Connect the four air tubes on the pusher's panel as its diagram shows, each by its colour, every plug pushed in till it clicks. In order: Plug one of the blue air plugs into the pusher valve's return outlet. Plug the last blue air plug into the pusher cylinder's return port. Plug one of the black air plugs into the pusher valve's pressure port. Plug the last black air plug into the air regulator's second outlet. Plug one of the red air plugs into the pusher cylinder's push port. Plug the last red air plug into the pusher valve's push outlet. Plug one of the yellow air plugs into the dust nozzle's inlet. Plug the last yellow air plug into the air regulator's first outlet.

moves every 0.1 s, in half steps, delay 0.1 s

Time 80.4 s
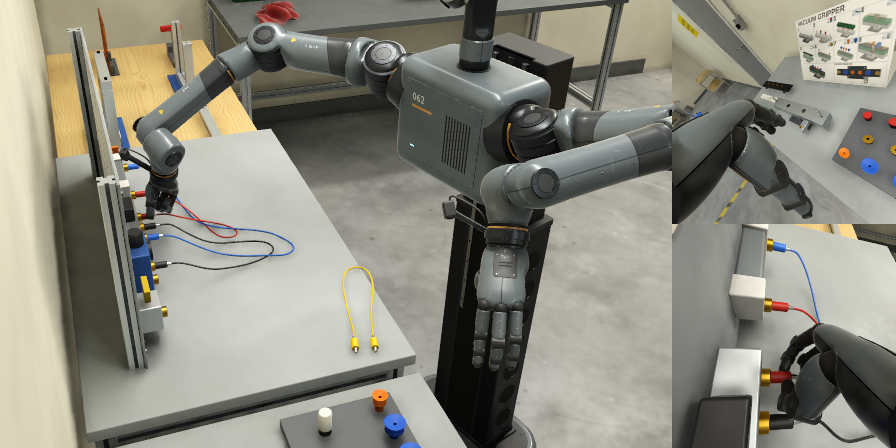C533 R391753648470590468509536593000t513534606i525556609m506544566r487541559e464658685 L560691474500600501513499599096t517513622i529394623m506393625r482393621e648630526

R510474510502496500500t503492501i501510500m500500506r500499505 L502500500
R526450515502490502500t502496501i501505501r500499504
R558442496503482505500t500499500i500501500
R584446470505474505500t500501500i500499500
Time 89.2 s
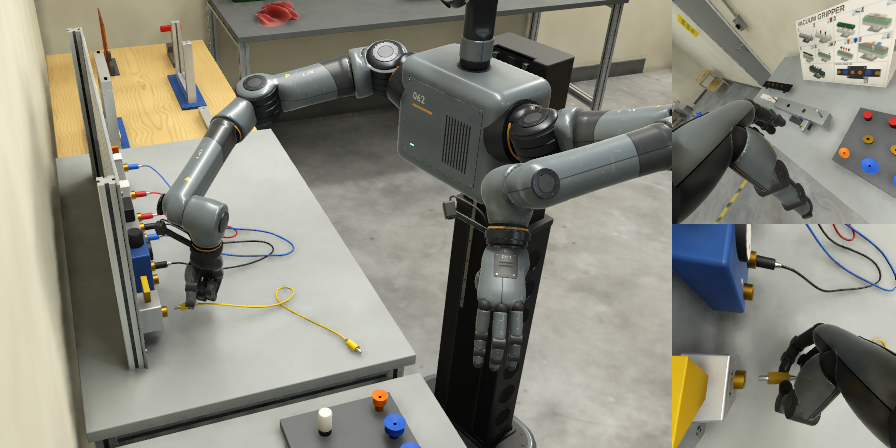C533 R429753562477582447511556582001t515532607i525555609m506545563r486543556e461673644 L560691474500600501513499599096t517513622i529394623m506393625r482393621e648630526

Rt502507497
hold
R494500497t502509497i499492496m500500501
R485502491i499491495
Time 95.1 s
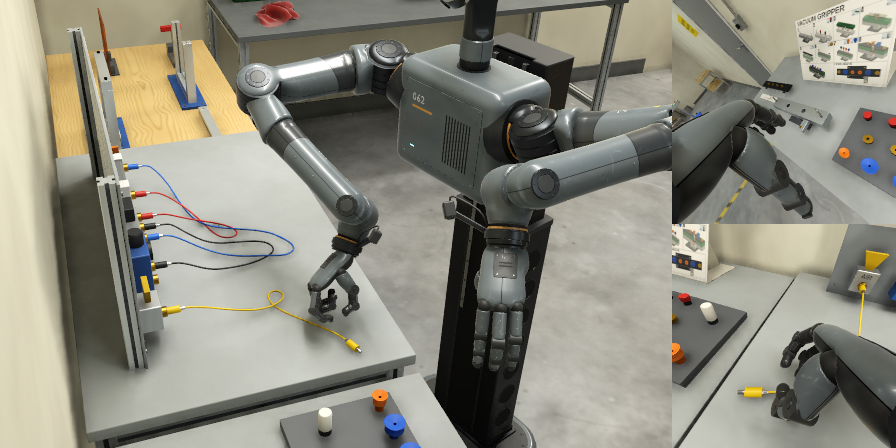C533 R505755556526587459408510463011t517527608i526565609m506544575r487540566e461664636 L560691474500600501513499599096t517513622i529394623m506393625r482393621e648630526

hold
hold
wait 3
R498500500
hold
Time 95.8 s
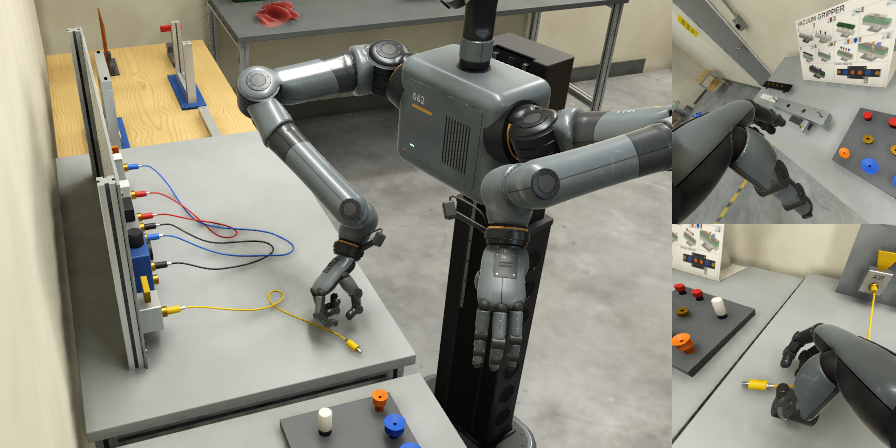C533 R506757556527587458409509459011t517527608i526565609m506544575r487540566e461665635 L560691474500600501513499599096t517513622i529394623m506393625r482393621e648630526

hold
hold
R509518485
R517536471500502500500
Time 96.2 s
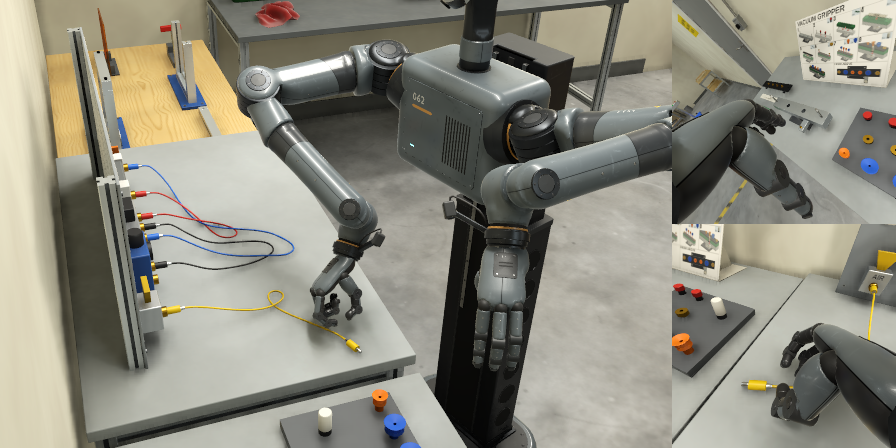C533 R506757555527587458409509459011t517527608i526565609m506544575r487540566e461665635 L560691474500600501513499599096t517513622i529394623m506393625r482393621e648630526

R520544469
R516540476
R508532487
R503522496
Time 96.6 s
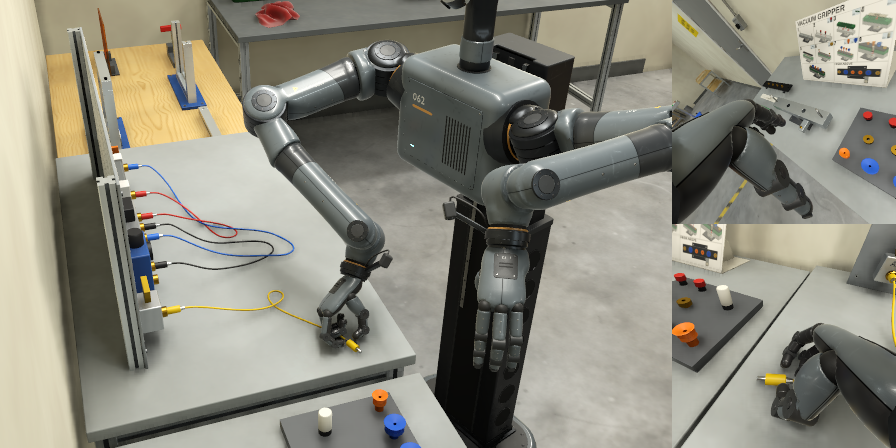C533 R510766549527587459409509460011t517527608i526565609m506544575r487540566e465673629 L560691473500600501513499599096t517513622i529394623m506393625r482393621e648630526

R502512500
hold
hold
Rt500502500i500498500
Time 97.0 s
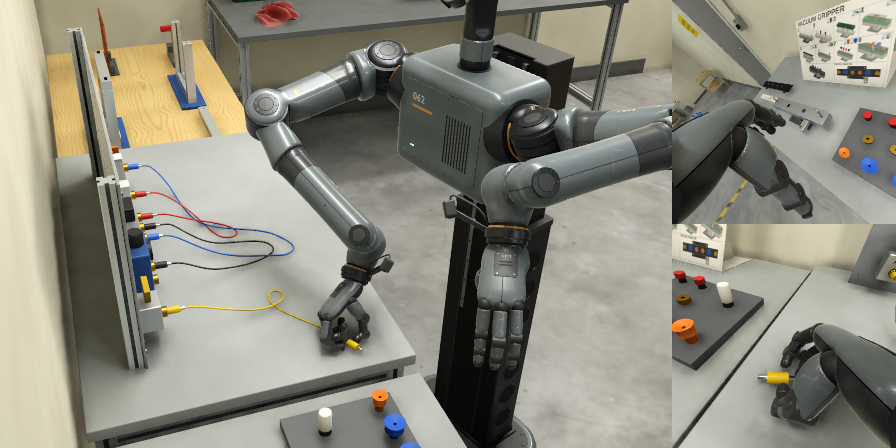C533 R510768549526587458409508460010t517528607i526565609m506544575r487540566e466675628 L560691474500600501513499599096t517513622i529394623m506393625r482393621e648630526

R500510502t500504500i499495500
hold
Rt500503500i500495500
Rt500502500i500495500
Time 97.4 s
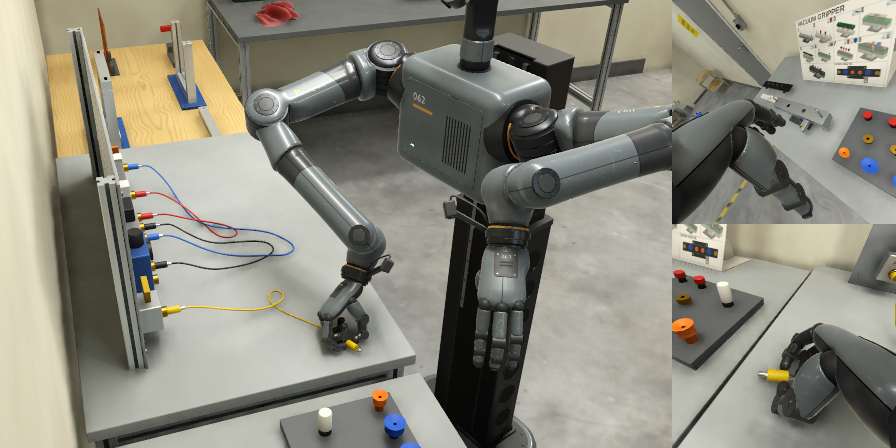C533 R509768549526587459409508459005t518531607i525561609m506544575r487540566e466675628 L560691474500600501513499599096t517513622i529394623m506393625r482393621e648630526

Ri500495500
R502506502i500498499
R502504502t500507497i499492495m500500497r500501498
R502496502t502513494i499487492r500500497
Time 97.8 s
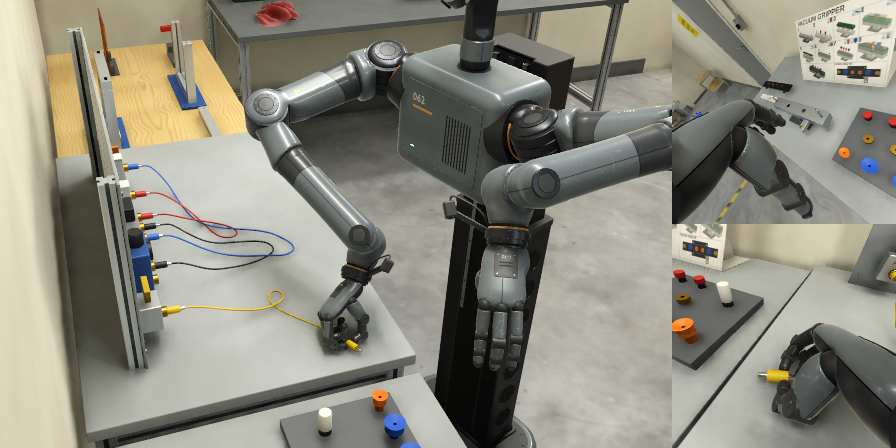C533 R510768549526587459409508459003t518531607i525558609m506544575r487540566e466675628 L560691474500600501513499599096t517513622i529394623m506393625r482393621e648630526

R502488502t502515493i499485491m500500497
R500476500t502513495i499488494m500500497r500500497
R500466500t502508497i499492496m500500497r500500497
R500464500t502506498i499494498m500500497
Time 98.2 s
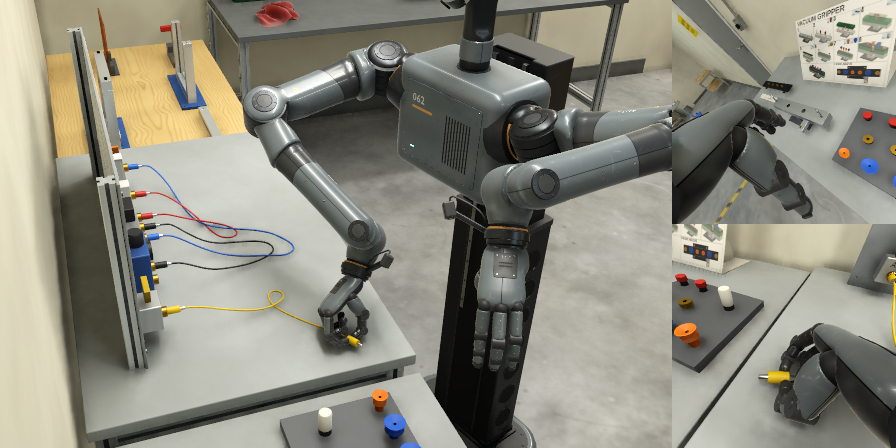C533 R510764549527587458409509460001t515532607i525556608m506544571r487540563e465674628 L560691474500600501513499599096t517513622i529394623m506393625r482393621e648630526

R498468500t503507497m500500497r500500497
R500480500m500500497
Ri499493496m500500497r500501497
hold
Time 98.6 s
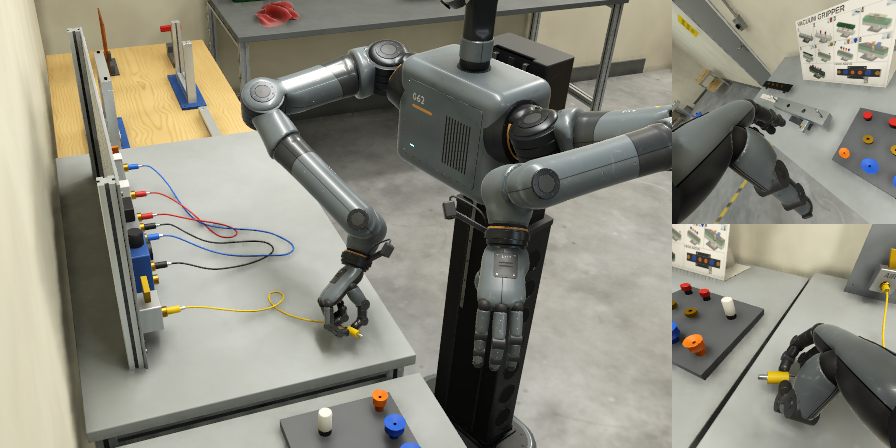C533 R510759549527587458409509460001t516532607i525556609m506544567r487540559e464669629 L560691474500600501513499599096t517513622i529394623m506393625r482393621e648630526

R500500500m500500497r500501498
R498496502500502500500
R484480511500516502500
R468462523499530504500m500501499r500502499
R451448534501544504500t502508497i499492496
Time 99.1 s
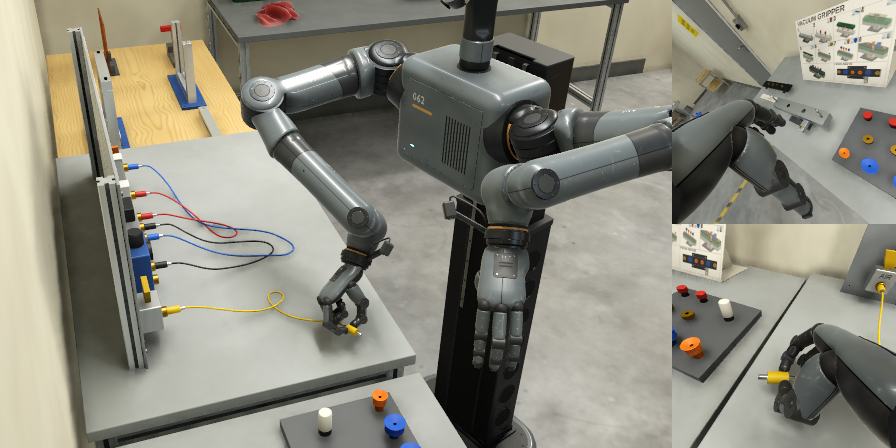C533 R508757550524587457407508464001t516532607i525556609m506544564r487541557e464669630 L560691474500600501513499599096t517513622i529394623m506393625r482393621e648630526

R438440540501554504500t502510496i499491495
R429448544501558504500t503511495i499489494
R423464547503560507500t503513494i499488493
R418482550505560505500t504514493i499487492
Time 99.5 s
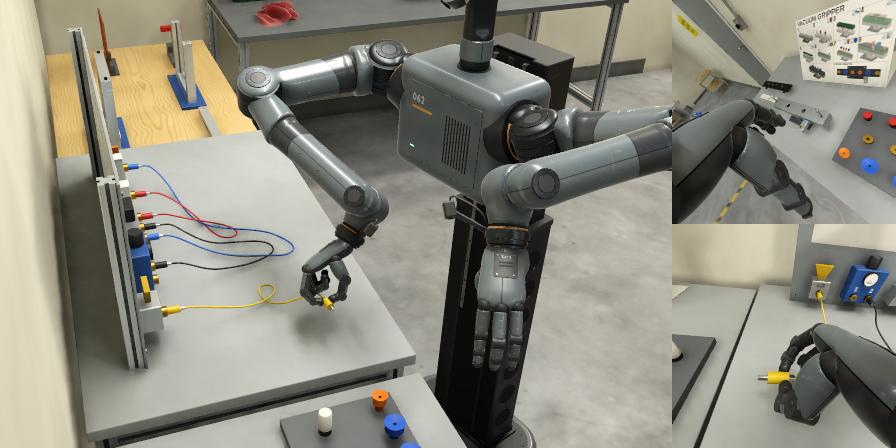C533 R495745558505587451400505500001t516532607i525556609m506545563r486543556e461665636 L560691474500600501513499599096t517513622i529394623m506393625r482393621e648630526

R414494550503560505500t504516492i499486491
R411504553503560505500
R409506555505560505500
R409506553506560503500
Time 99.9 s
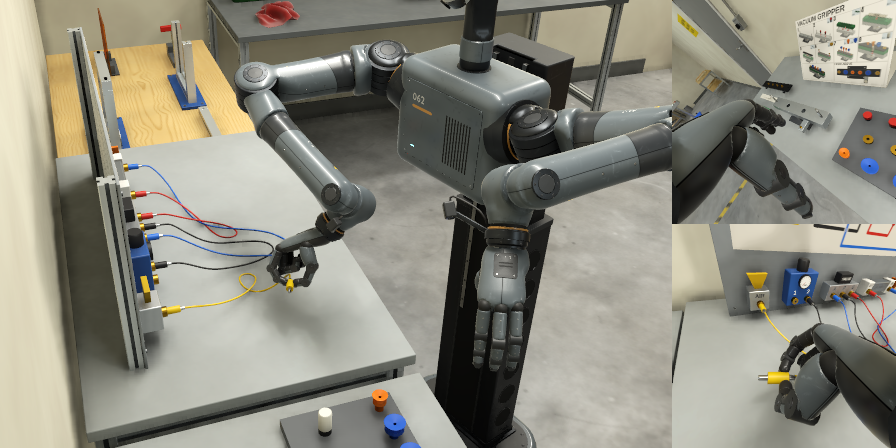C533 R476743570481588457410502544001t515532607i525555609m506545563r486543556e460665641 L560691474500600501513499599096t517513622i529394623m506393625r482393621e648630526

R410506551506560503500t504514494i499488493
R408506551506558503500t504509496i500492495e499490508
R407506553506558503500t504507497i500494497e497482508
R408506551506558501500t504508496i500493496
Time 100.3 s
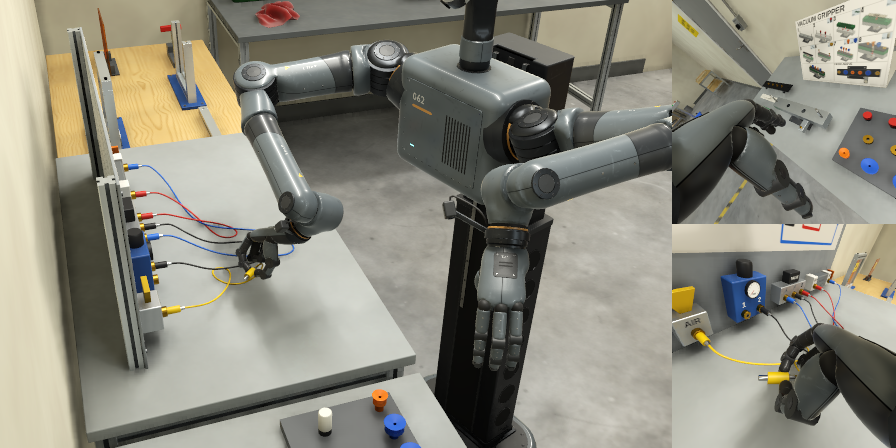C533 R456744582463589473438498578001t515532607i525555609m506545563r486543556e459666646 L560691474500600501513499599096t517513622i529394623m506393625r482393621e648630526

R408508547506558501500t503508497
R409518533506560501500t502509496i499492495
R412528517506558499500t502511495i499490494
R419534496504548499500t503513495i499489494
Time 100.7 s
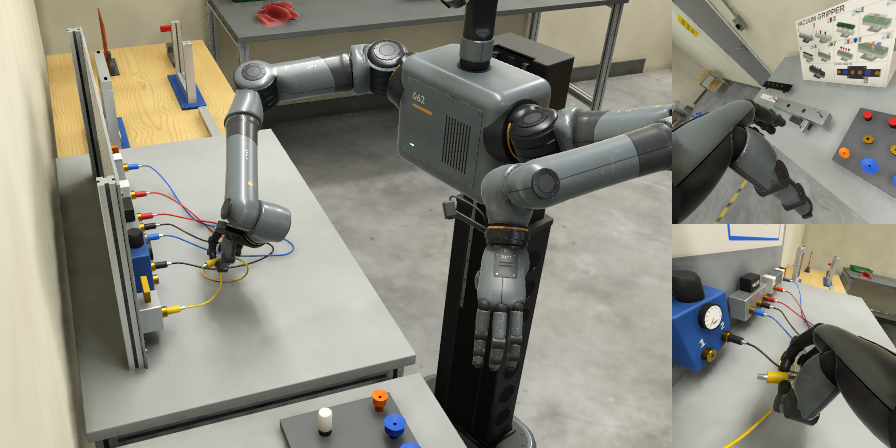C533 R435746592455589495478494597002t516532607i525556609m506545563r486543556e459668646 L560691474500600501513499599096t517513622i529394623m506393625r482393621e648630526

R430534482502536500500t504514494i499488493
R451522481502520502500t504515493i499487492
R470506489t504516492i499486491
R485498495
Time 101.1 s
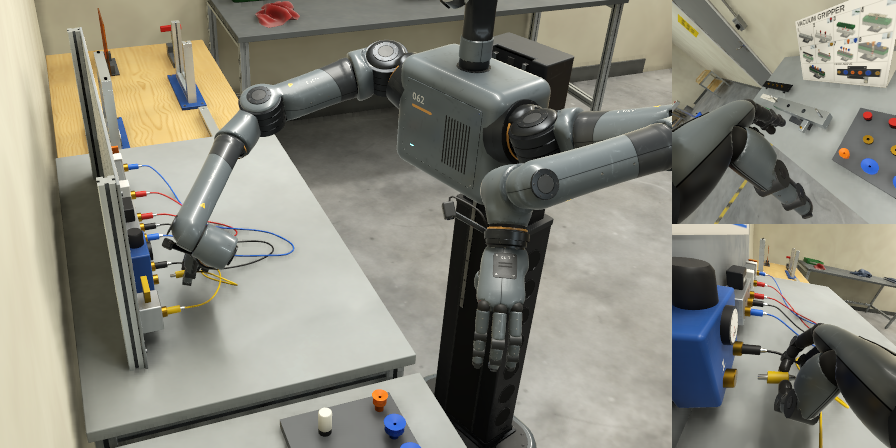C533 R421753591456589511507491599001t516533608i525556609m506545563r486543556e464675633 L560691474500600501513499599096t517513622i529394623m506393625r482393621e648630526

R494498499t504514493i499488492
Rt504509496i500492495
Rt503507497i499493497
R498500498t503508496i499492496
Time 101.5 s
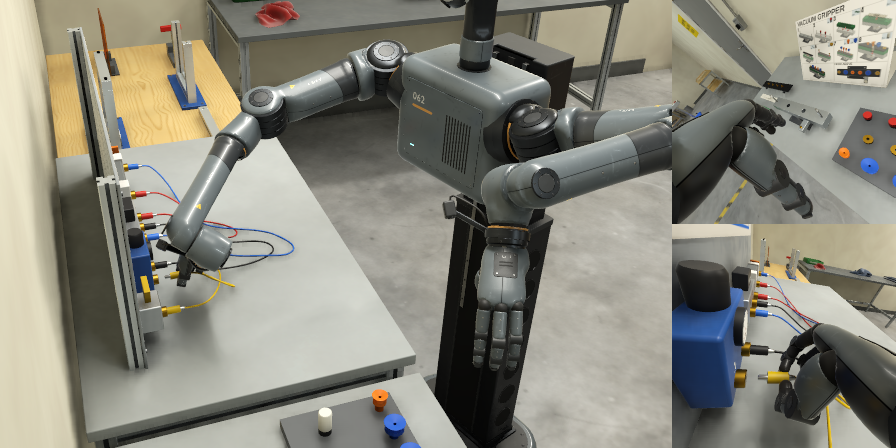C533 R418753590456589510506492599001t516533608i525556609m506545563r486543556e464675632 L560691474500600501513499599096t517513622i529394623m506393625r482393621e648630526

R493500495t503510496i499491495
R487498494
R489498494
Rt503510495
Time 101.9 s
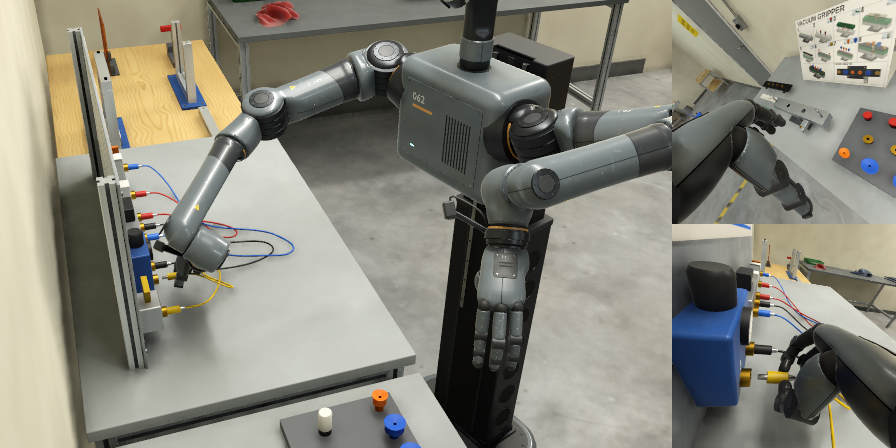C533 R417753589456589510506491599001t516532608i525556609m506545563r486543556e465676630 L560691474500600501513499599096t517513622i529394623m506393625r482393621e648630526

hold
hold
R500502502
R498502500
R496502499
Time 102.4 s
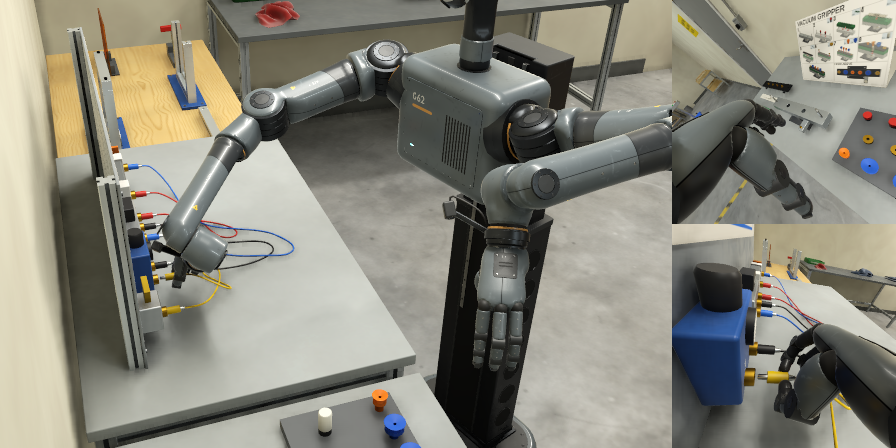C533 R416753589455589510506492599001t516532608i525556609m506545563r486543556e465676630 L560691474500600501513499599096t517513622i529394623m506393625r482393621e648630526

R494500497
R494500497
R494498497
R496498499
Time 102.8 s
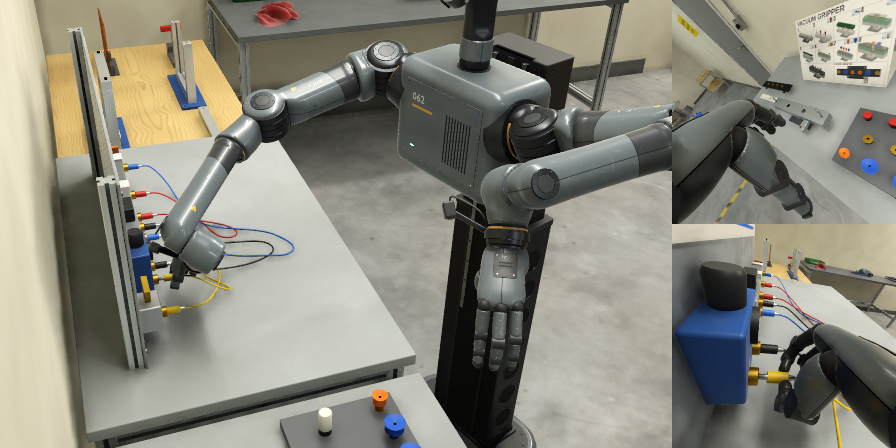C533 R415753588456589510506492599001t516533607i525556609m506545563r486543556e466676629 L560691474500600501513499599096t517513622i529394623m506393625r482393621e648630526

hold
Rt504512494i499489493
Rt504514493i499487492
Rt505517491i499485490
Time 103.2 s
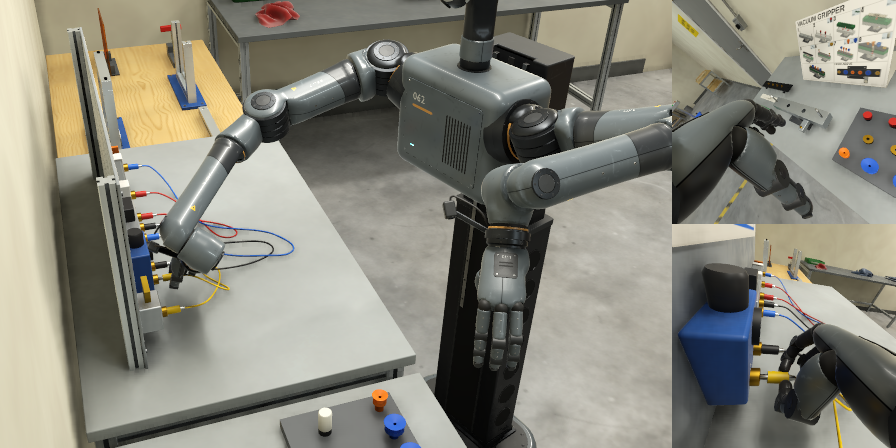C533 R415753588455589510506492599001t515533607i525556609m506545563r486543556e466676629 L560691474500600501513499599096t517513622i529394623m506393625r482393621e648630526

R494500499t505519490i499483489
R489502496t506520489i499482487
R485502491
R481500491
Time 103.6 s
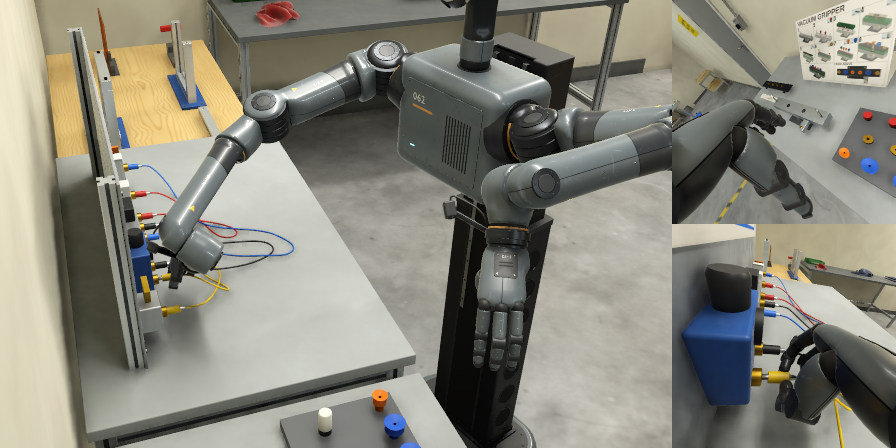C533 R414753588455589510506492599000t515533607i525556609m506545563r486543556e466676628 L560691474500600501513499599096t517513622i529394623m506393625r482393621e648630526

R477500490
R475502490
R481502491
Rt507518491
